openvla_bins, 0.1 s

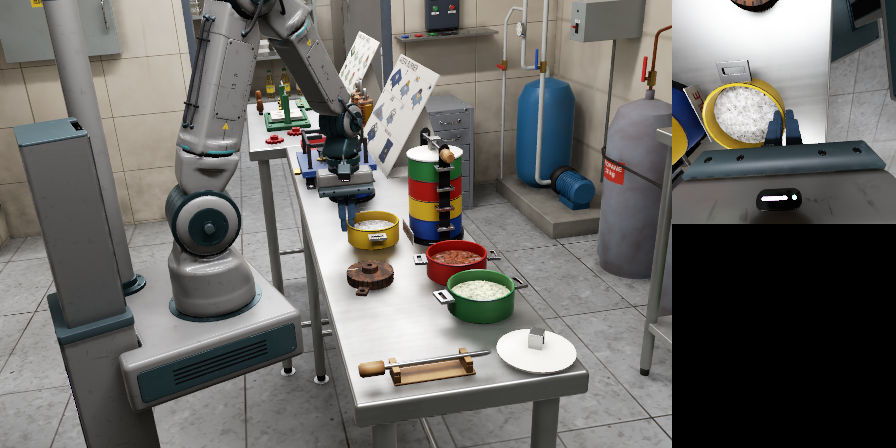R 24 1 1367, 7 92 38, -99 10 -7, 4. Base. Camera 568, -7 -92 -38

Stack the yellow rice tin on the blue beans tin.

128 123 127 128 128 128 1 128 128 128
